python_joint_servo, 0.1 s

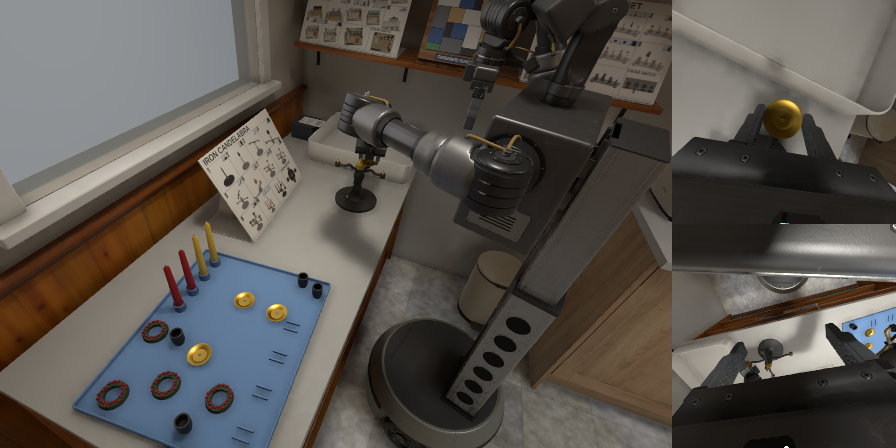R joints 154 3 -84 124 -46 53 -138, 210 15 462, 0 0 -100, -26 97 0, 110. L joints 89 -11 -109 67 -44 -4 -70, 576 -177 111, 25 -43 -87, -87 -49 0, 51. Torso joints 763. Base. Camera 0 866 766, 43 -64 -64, -79 -61 8
right.servo_j([2.681, 0.059, -1.466, 2.164, -0.810, 0.919, -2.414])
right.gripper.move(0.110)
left.servo_j([1.546, -0.198, -1.908, 1.174, -0.766, -0.075, -1.228])
left.gripper.move(0.051)
torso.move(0.763)
base.move(0.000, 0.000, 0.000)

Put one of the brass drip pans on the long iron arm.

left.servo_j([1.545, -0.199, -1.909, 1.172, -0.766, -0.074, -1.228])
left.gripper.move(0.067)
